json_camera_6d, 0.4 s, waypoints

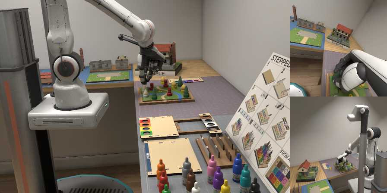R -2 -91 1591, -13 92 38, 43 -30 85, 12, tips 22 47 176, 34 81 178, 9 81 178, -15 61 79, -31 59 72. Base. Camera 464, -5 -95 -30
{"arm": {"position": [-0.002, -0.091, 1.591], "rotation": [-0.895, -0.272, 0.354, 0.428, -0.296, 0.854], "gripper": 0.012, "thumb": [0.022, 0.047, 0.176], "index": [0.034, 0.081, 0.178], "middle": [0.009, 0.081, 0.178], "ring": [-0.015, 0.061, 0.079], "little": [-0.031, 0.059, 0.072]}, "base": [0.000, 0.000, 0.000]}

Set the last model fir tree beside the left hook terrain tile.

{"arm": {"position": [-0.002, -0.085, 1.592], "rotation": [-0.893, -0.277, 0.354, 0.430, -0.297, 0.852], "gripper": 0.000, "thumb": [0.023, 0.056, 0.174], "index": [0.033, 0.075, 0.176], "middle": [0.009, 0.076, 0.176], "ring": [-0.015, 0.061, 0.080], "little": [-0.030, 0.059, 0.073]}, "base": [0.000, 0.000, 0.000]}
